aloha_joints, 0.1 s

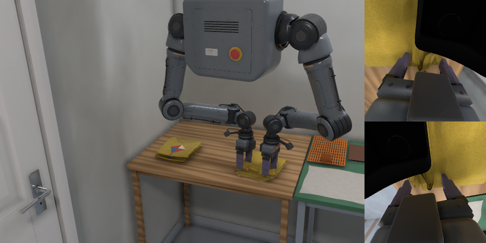R joints 6 21 -56 96 -75 -69 39, 195 -71 37, -8 0 -100, 100 2 -8, 80. L joints -12 13 -39 99 -50 -82 1, 191 51 37, -8 0 -100, -100 -2 8, 80. Torso joints 598. Base. Camera -1193 -651 841, 74 56 -36, 59 -81 -5
[-0.202, 0.231, -0.673, 1.724, -0.877, -1.433, 0.022, 0.85, 0.104, 0.372, -0.970, 1.676, -1.315, -1.198, 0.673, 0.85, 0.598, 0.000, 0.000, 0.000]

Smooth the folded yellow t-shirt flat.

[-0.197, 0.236, -0.684, 1.713, -0.868, -1.423, 0.025, 0.85, 0.103, 0.377, -0.980, 1.670, -1.288, -1.189, 0.656, 0.85, 0.598, 0.000, 0.000, 0.000]
